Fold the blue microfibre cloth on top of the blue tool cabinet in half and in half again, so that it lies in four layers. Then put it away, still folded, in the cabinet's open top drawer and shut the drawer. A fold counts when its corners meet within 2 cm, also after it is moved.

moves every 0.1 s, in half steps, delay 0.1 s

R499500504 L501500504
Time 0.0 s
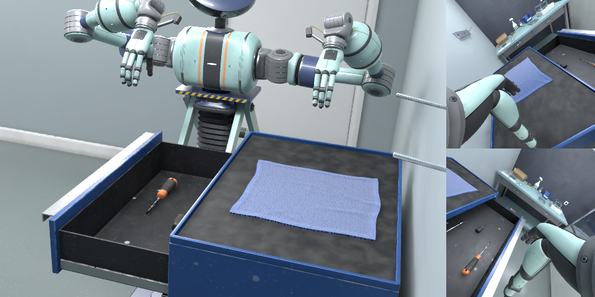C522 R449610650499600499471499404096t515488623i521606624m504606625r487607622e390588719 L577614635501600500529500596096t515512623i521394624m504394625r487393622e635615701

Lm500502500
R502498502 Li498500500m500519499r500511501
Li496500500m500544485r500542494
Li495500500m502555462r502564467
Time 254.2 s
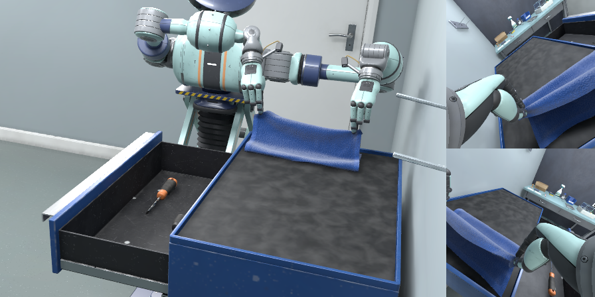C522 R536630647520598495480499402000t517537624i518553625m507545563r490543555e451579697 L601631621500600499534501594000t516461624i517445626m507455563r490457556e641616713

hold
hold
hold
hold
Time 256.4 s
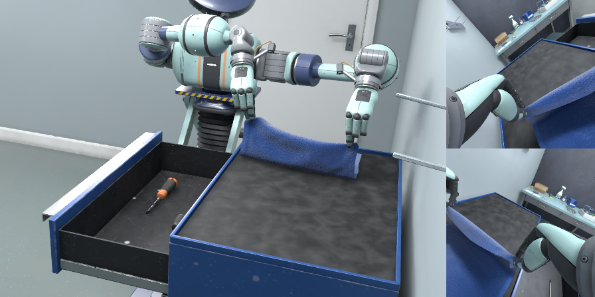C522 R528624618521598495481499402000t517537624i518553625m507545563r490543555e455586694 L591628588500600499535501594000t516461624i517445626m507455563r490457556e625607686

R517476550 L519482550
R518480548 L518484548
R516488546 L515488543
R516494546 L515494543
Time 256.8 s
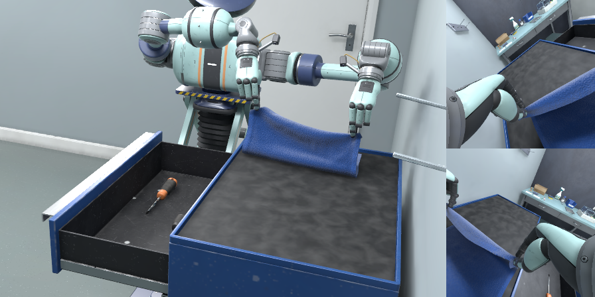C522 R531619627521598494481498402000t517537624i518553625m507545563r490543555e454581696 L595625598500600498534502594000t516461624i517445626m507455563r490457556e630609692

R516502546 L514500545
R516510546 L516508546
R514518545 L515518541
R511524539 L512524537
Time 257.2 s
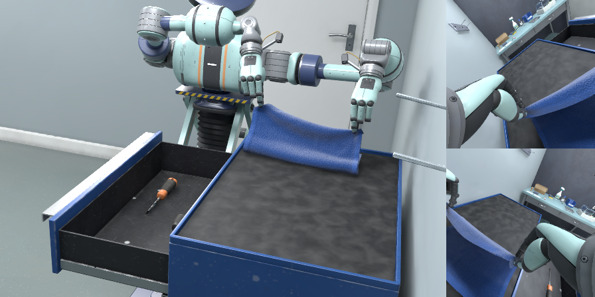C522 R535621637521598494481498402000t517537624i518553625m507545563r490543555e453579697 L598626608500600498534502594000t516461624i517445626m507455563r490457556e636612701

R510528536 L510528532
R508530532 L509528530
R507530530 L509530528
R507530528 L508528526
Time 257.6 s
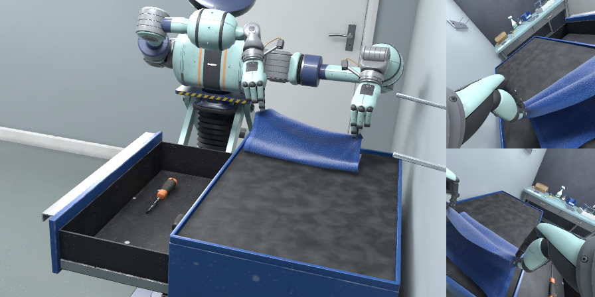C522 R536627643521598495481499402000t517537624i518553625m507545563r490543555e452579697 L599632613500600499534501594000t516461624i517445626m507455563r490457556e638615707

R506526525 L506526523
R503516517 L503516515502500502500
R501504508 L503504507
hold
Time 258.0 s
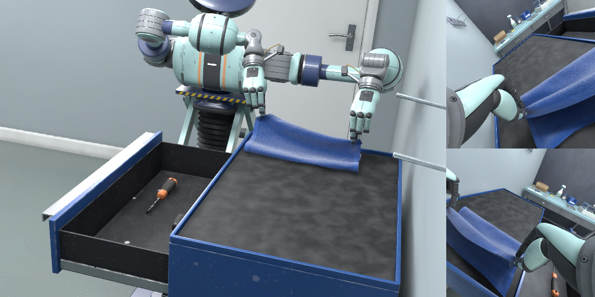C522 R537632647521598495481499402000t517537624i518553625m507545563r490543555e452580697 L600637617499600499534501594000t516461624i517445626m507455563r490457556e641616712

hold
hold
R503514509 L502508513498500500500
R502528513 L504518521
R503536517502500502500 L508524526
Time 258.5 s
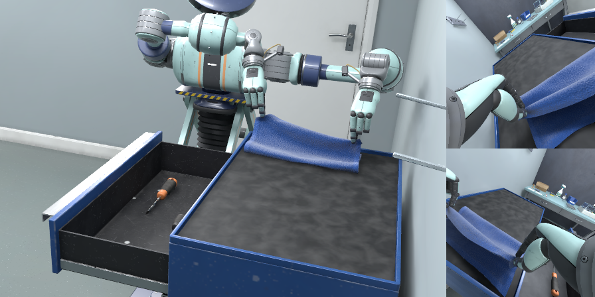C522 R537633647521598495481499402000t517537624i518553625m507545563r490543555e452580696 L600637617499600499534501594000t516461624i517445626m507455563r490457556e641617713

R501534516 L508524526498500500500
R501530514e495532485 L506524523
R502526513e491540482 L505522519
R502526513e493538484 L503518517
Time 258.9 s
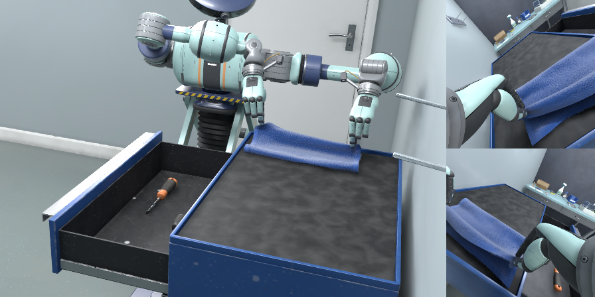C522 R537641650520598495481499402000t517537624i518553625m507545563r490543555e452585694 L602643623500600498534502594000t516461624i517445626m507455563r490457556e643618720

R502526513e492536486 L503518517
R504524513e494532489 L503518517
R504522511 L503516517
R501514508 L502510511
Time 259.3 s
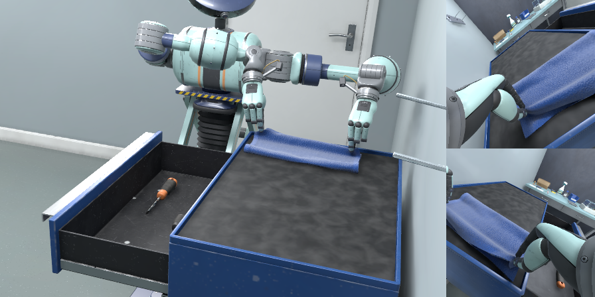C522 R538646652520598495481499402000t517537624i518553625m507545563r490543555e452589693 L602647625500600498534502594000t516461624i517445626m507455563r490457556e644619723

L501502504
hold
hold
L501484504502500500500
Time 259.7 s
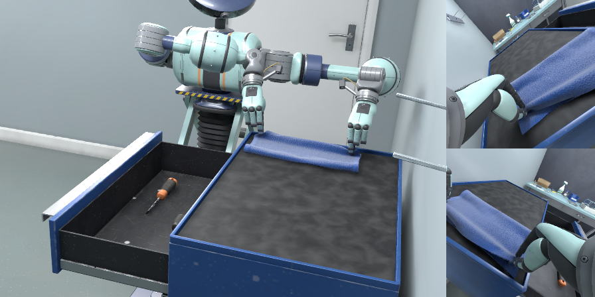C522 R538648653520598496481499402000t517537624i518553625m507545563r490543555e452590692 L602648626500600498534502594000t516461624i517445626m507455563r490457556e644619725

L503474505
L501478504t500492496i501508496m500500502r500501502
L501492504t499505499i499496499m500500504r500502506
L503496507t499514500i498487500m500503508r500501507
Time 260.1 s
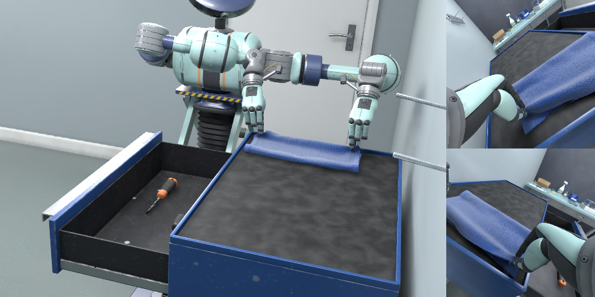C522 R538648653520598496481499402000t517537624i518553625m507545563r490543555e452590692 L602645627499600499534501594000t516461624i517445625m507455564r490458557e644619724

L504496509t499515501i498485501m500501509r500500506
L502494511r500501505
L502492511t500504500i500496500
L499482508
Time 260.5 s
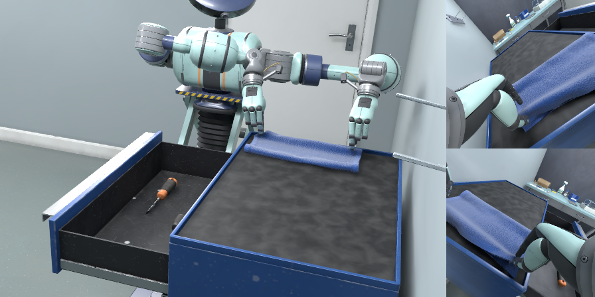C522 R538648653520598496481499402000t517537624i518553625m507545563r490543555e452590693 L603644628500600499534501594017t514476624i515430626m507456573r490459565e644619725

L495470505
L493464505m500500501
L495466505
L497480504
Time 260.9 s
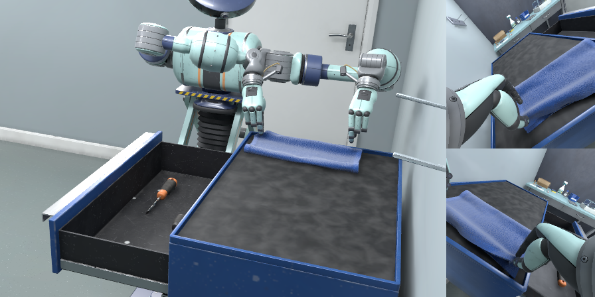C522 R538648653520598496481499402000t517537624i518553625m507545563r490543555e452590693 L602639629500600499534501594017t515476624i515431625m507456574r490460566e644619724

hold
L502498502
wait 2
R498492502
R496486501
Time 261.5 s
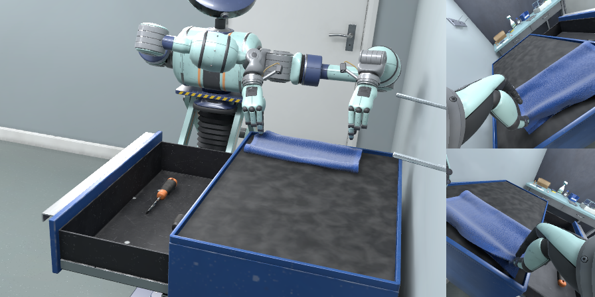C522 R538647653520598496481499402000t517537624i518553625m507545563r490543555e452590693 L602637629500600499534501594017t515476624i515430625m507456574r490460566e644618723

R496482499
R496484501
R497488504t499509497i499493497m500500502r500499502
R501496506500500498500t499497499i498506499m500499507r501497506
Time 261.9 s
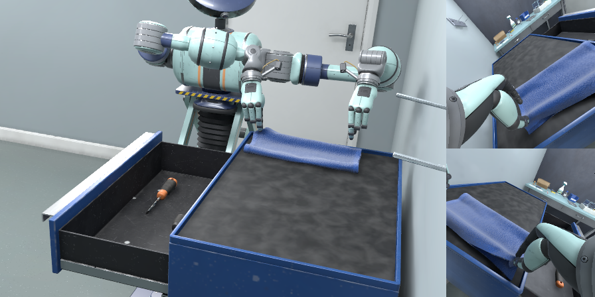C522 R537644652520598495481499402000t517537624i518554625m507545563r490543555e451588693 L602637629500600499534501594017t515476624i515430625m507456574r490460566e644618723

R503498507t499488500i498514500m500500508r500499507
R503496507t499486501i498516501m500499505r500500507
R503494509i499512501m500500502r500499506
R501492506i500504500m500500502
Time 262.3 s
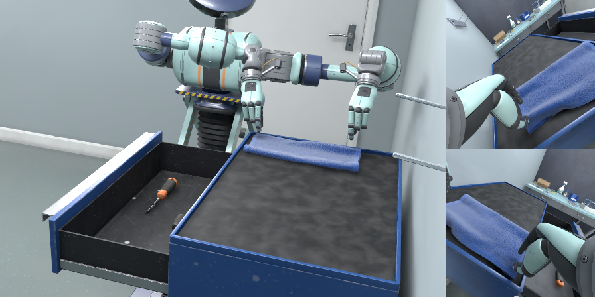C522 R537644653521598496481500402014t515527624i515568625m507544571r490541563e451588693 L602637629500600499534501594017t515476624i515430625m507456574r490460566e644618723

R498482498t500499500
R496472489m499500502
R495468485i499500500m499500502
R494470487
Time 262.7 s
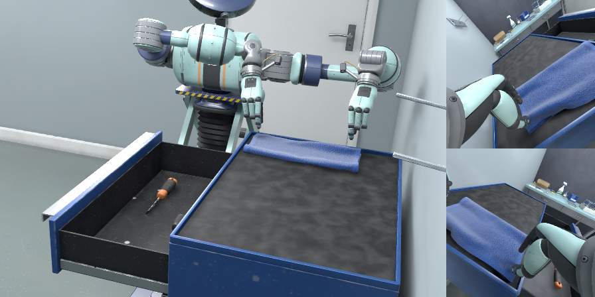C522 R536639651521598496481500402018t515524625i516569625m506544573r490540566e450586694 L602637629500600499534501594017t515476624i515430625m507456574r490460566e644618723

R497480493m500500501
hold
hold
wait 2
R499502492t500502500i500499500 L499498504500490500500t500502500i499498500
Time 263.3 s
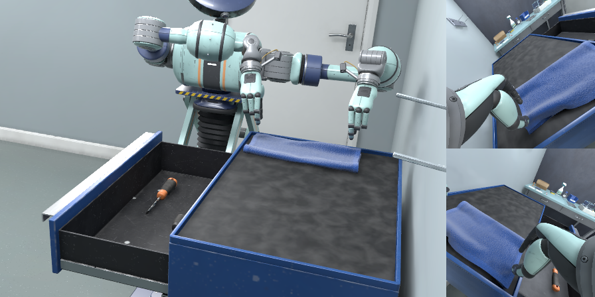C522 R536637650521598496481500402018t515524624i515570625m506544574r490540566e450585694 L602637629500600499534501594017t515476624i515430625m507456574r490460566e644618723

R499504482t500506500i500496500 L499500504500480500500t500506500i499494500
R496506475 L497500506500472500500t500509500i500491500
R497506473498500502500t500505500i500495500e497518493 L497500506500466500500t500511500i500490500e493500472
R497506473t500504500i500495500e501520492 L497500506500464500500t500510500i500491500
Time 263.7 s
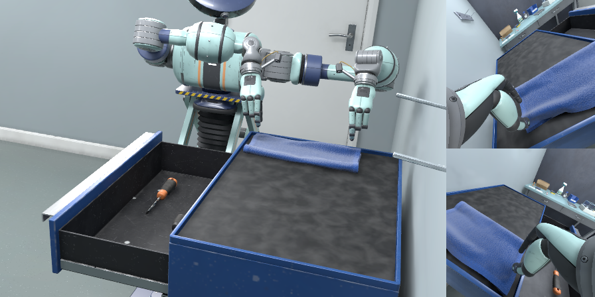C522 R536638646521598496481500402012t515529625i515567625m506544574r490540566e450587694 L601637629500600499522501598025t515481624i515425626m507456574r490460566e644618723

R497506473t500504500i500495500 L497500506498464500500i500494500
R495506473t500504500i500495500 L497502506500462500500
R496506475t500505500i501495500 L497500506500462500500
R498510479t500505500i501495500 L495500505500464500500
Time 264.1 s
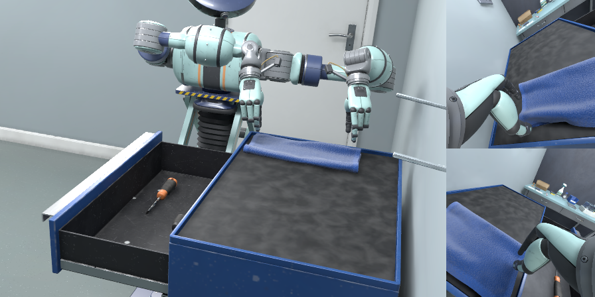C522 R535639640520598495481499402005t515533625i515562625m506544574r490540566e451589693 L601638630500600499495501600039t515490624i515416626m507456574r490460566e643619721

R497512483t500505500i501495500 L495502505500464500500
R498512489t500505500i500495500 L497502506500462500500
R499512494t500505500i500495500 L497500508500464500500
R500514498t500504500i501495500 L497500508500464500500
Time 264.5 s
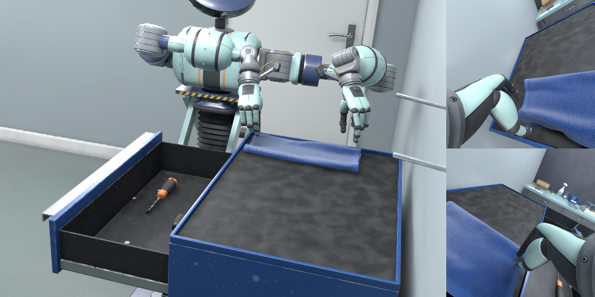C522 R534642635520598495481499402000t515539625i516556626m506544574r490540566e451591692 L600638630500600499468501595039t515490624i515416626m507456574r490460566e642617717

R500514500t500506498i501495498r500501499 L497500506500464500500
R500514500t501512496i502489496m500500497r500500497 L497502506500464500500
R500514500e498536489 L497502506500464500500
R500514502t500505499i500495499m500500497r500500497e498542487 L497502506500462500500
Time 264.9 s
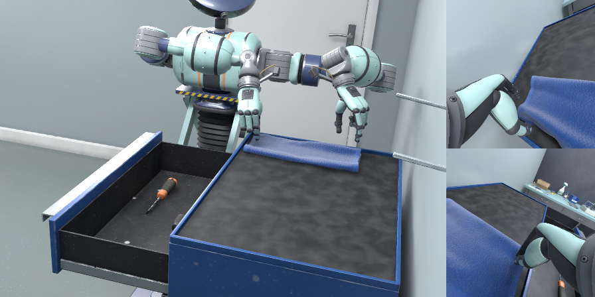C522 R534645634520598495481499402000t515542624i517553626m506544573r490540565e452592692 L599639631500600499444501583039t515490624i515416626m507456574r490460566e640616712

R499516504m500500497r500500497e498538489 L497502506502462500500
R502514502i501495498m500500497e499526494 L497502504502464498500
R502512502t501504498i501495498r500501498e499520496 L497500504500466500500
Rm500499500r500501500e501518496 L499500504500470500500e477484457
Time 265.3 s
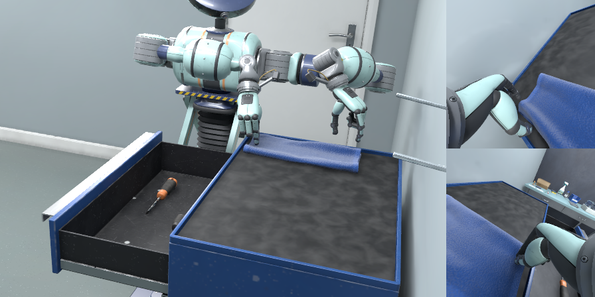C522 R534648634520598495481499402000t515542625i516553626m506544569r490540562e451598690 L598640631500600500424501565039t515490624i515416626m507456574r490460566e637614705

R499502504t501506498i501495498r500501500 L499500504500478500500e478474466
Rt501511496i502489496 L499498504500482500500e481466472
Rt502517494i503483494m500501498r500501498 L501498504500480500500e482464474
Rt502518494i503483493m500500497r500500497 L503498505498476498500e480458474
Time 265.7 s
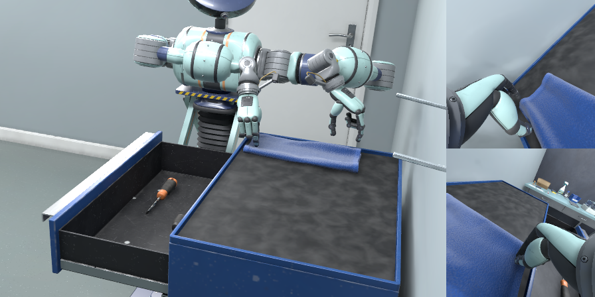C522 R534649634520598495481499402000t515542624i517553626m506543569r490541561e451598690 L597640632500600500413500550039t515490624i515416626m507456574r490460566e635611701

Ri501483493r500501497 L501500504500476498500e478452474
Rm500500497r500501497 L499512504500484500500
L497524504
Rt504511495i496489495m500501498r500501498 L498530502
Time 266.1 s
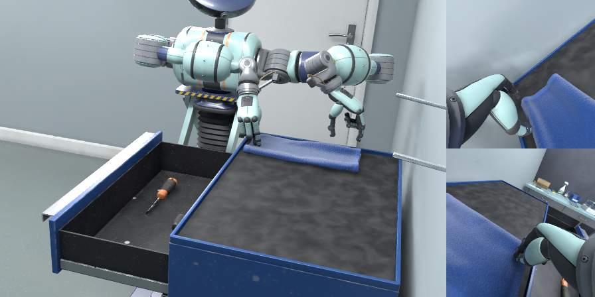C522 R534649634520598495481499402000t512549623i523547624m506543566r490542558e451598690 L597641632501600500407501536039t515490624i515416626m507456574r490460566e634605699

Rm500501498 L498528498
L497522493
Ri502490495 L496516491
L496514491
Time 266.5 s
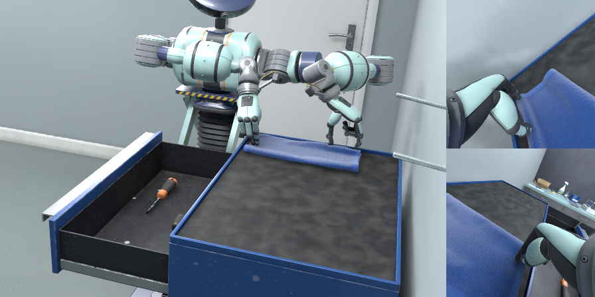C522 R534649634520598495481499402000t508549622i518546624m506545564r490543556e451598690 L597647631500600500407500536039t515490624i515416626m507456574r490460566e633606698

L497512493
L502506502
L505500515
R501498504 L508498522
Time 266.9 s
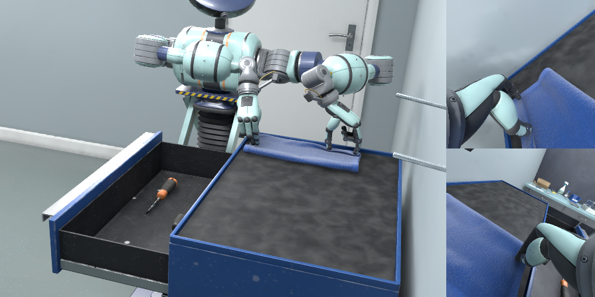C522 R534649634520598495481499402000t508550622i518545623m506545564r490543556e451598690 L596650629500600500407500536039t515490624i515416626m507456574r490460566e633606697

Rm501500499 L508498522t500497501i500501500
L505494519t500493500i500505500
L503486517t500490500i500508500
L498470514t500491500i500510500
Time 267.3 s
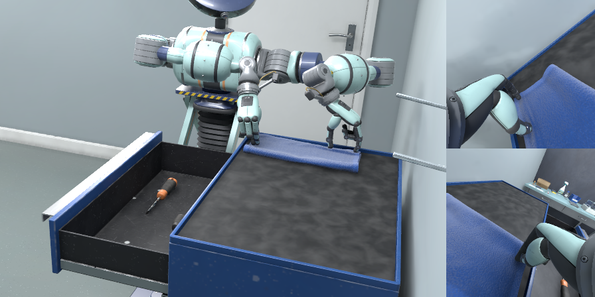C522 R534649634520598495481499402000t508550622i518545623m507546563r490543556e451598690 L597650633500600500407500536036t515488625i515417626m507456574r490460566e635608700

Rt508506498i501494497m500500498r500501499 L494456513t501496500i501505500m500500499e485464483
Rt507498501i500502501 L492452511t501490498i501511498m500500497r500500497e481450482
Rm500499501r500499501 L496456509t500501500i500502500m499500500r500500501e482448487
Rt506498501i500502501m500498503r500498503 L499472508t500501500i500501500r500500501e484460487
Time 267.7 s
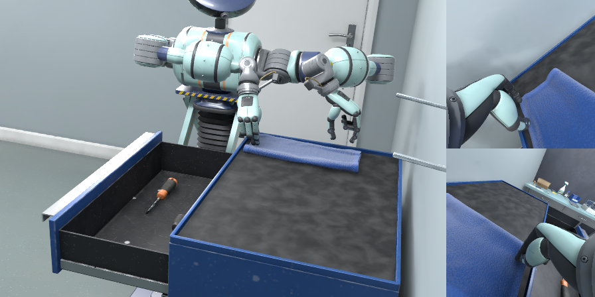C522 R534649634520598495481499402000t508548622i518546624m507546562r490544555e451598690 L596641635500600500407500536018t515476624i516430625m507456573r490460565e634603701

Ri501501501m500498504r500498504 Lt499503501i499497501m500500502
Ri501502501m500499504r500499503
Rt505499500r500499502
hold
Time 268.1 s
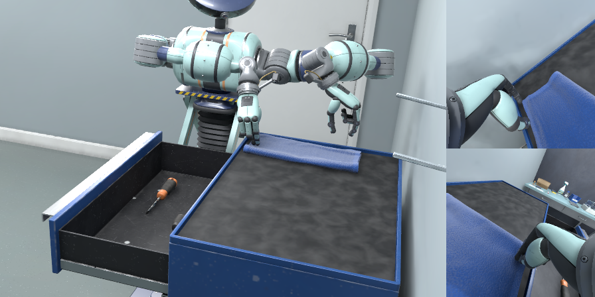C522 R534649634520598495481499402000t509547622i519547624m507544566r490542559e451598690 L595639635500600500407500536022t515479624i515428626m506456574r490460566e634602701

Rt504496501i500504501m500500503r500499502
Rm500500503r500500503
Rt504499501i501502501r500500503
R502500502t504499500r500500501
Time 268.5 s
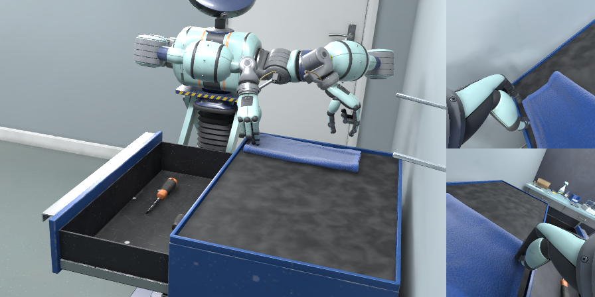C522 R534649634520598495481499402000t509547621i520547624m507544570r490541562e451598690 L595639635500600500407500536022t515479624i515427626m506456574r490460566e634602701

R500502502m500500499r500500499
R499504504
Rt504500501
Rt504505500i500497499
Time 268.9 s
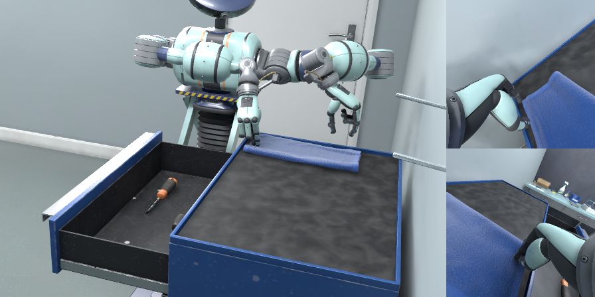C522 R534650634520598495481499402000t509547621i520546624m507544569r490541561e451599690 L595639635500600500407500536022t515479624i515427626m506456574r490460566e634602701

R502498502t505511498i501491496m500500498r500501498
Rt506512497i500489495m500500497r500500497
Rt505511497i498490495r500501497
R501500504t504509497i497495497m500500497r500501497
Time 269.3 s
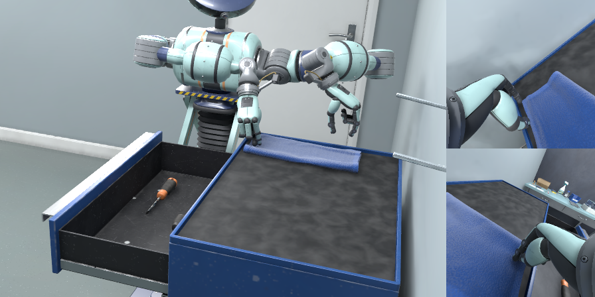C522 R534650634520598495481499402000t512552621i523542622m507544567r490541559e451599690 L595639635500600500407500536022t515479624i515427626m506456574r490460566e634602701

R501502504t504509497i497494497m500500497
Rt506510497i500492496m500500497r500501498
R500502502m500500497
Rt508511497
